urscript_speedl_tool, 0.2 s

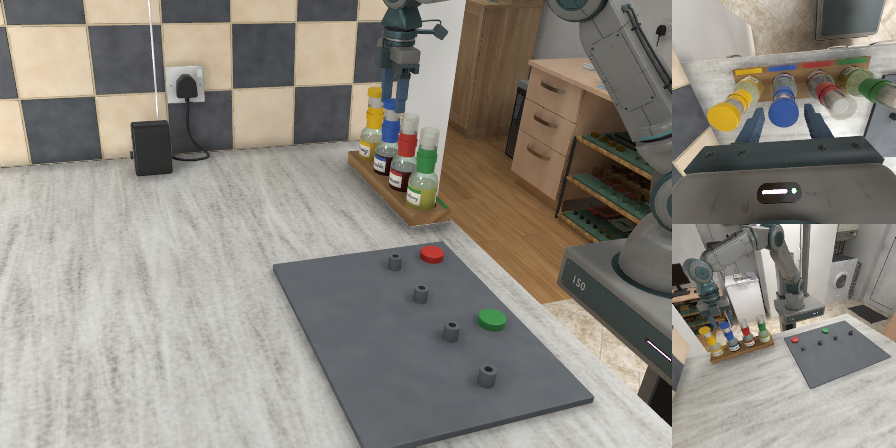R 143 409 1315, 0 100 1, 35 1 -94, 57. Camera 603, 3 47 88, 100 -6 0

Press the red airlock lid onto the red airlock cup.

speedl(in_tool([0.000, 0.000, 0.000, 0.00, 0.00, 0.00]), a=5)
rq_move(122)
